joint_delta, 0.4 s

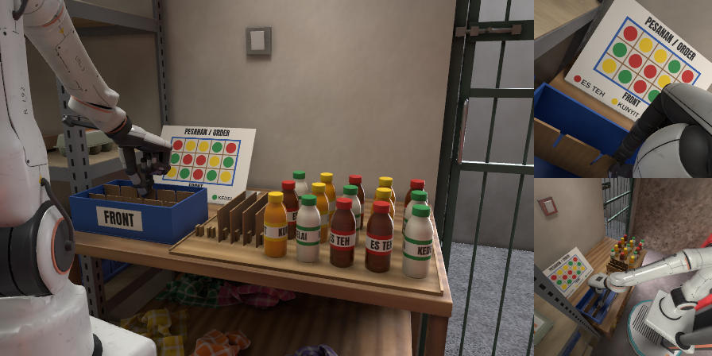R joints -34 -1 124 -59 32 63, 545 252 93, 10 1 -99, 99 4 10, 0, tips 21 56 176, 23 75 178, 9 64 89, -14 61 79, -31 59 72. Torso joints 385. Camera -200 -496 379, 86 45 -25, 46 -89 0

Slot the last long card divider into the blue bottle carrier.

R500508509475487536500t501504499i501496499m500500500r500500500l501500500
